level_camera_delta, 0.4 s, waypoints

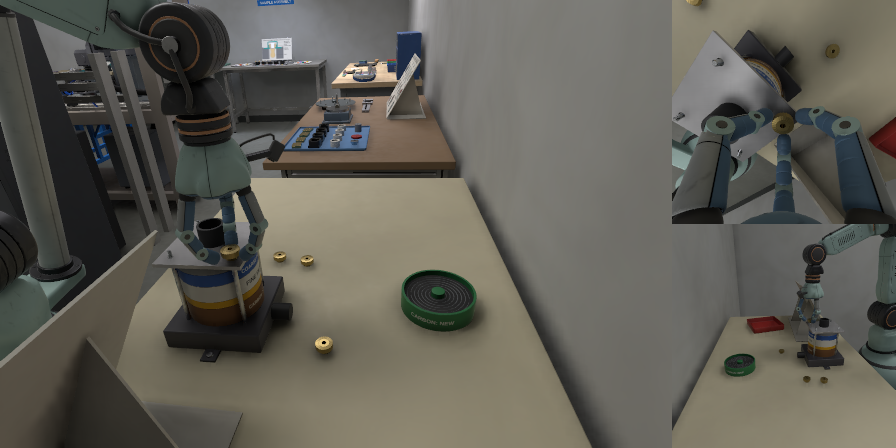R -157 262 437, -1 100 0, 17 0 -99, 31, tips 0 -23 147, 20 12 146, -20 12 146. Base. Camera 431, -2 47 88, 100 5 0

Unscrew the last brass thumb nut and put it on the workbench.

R500500500499607500494t500506499i497498500m504498500 B500500500
